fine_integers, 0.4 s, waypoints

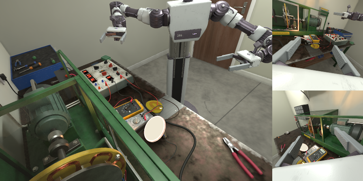R 407 -483 399, 99 -14 -7, -13 -99 11, 104. L 516 96 263, 11 -99 -7, -99 -11 -4, 104. Camera 1199 -296 676, -78 -9 -62, -3 99 -11
40697,-48281,39915,21853,-330,20193,10400,51573,9560,26252,13299,-12331,12815,10400

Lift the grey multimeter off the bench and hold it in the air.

51765,-45897,29509,23926,-4888,16465,10400,51622,9595,26273,13299,-12331,12822,10400
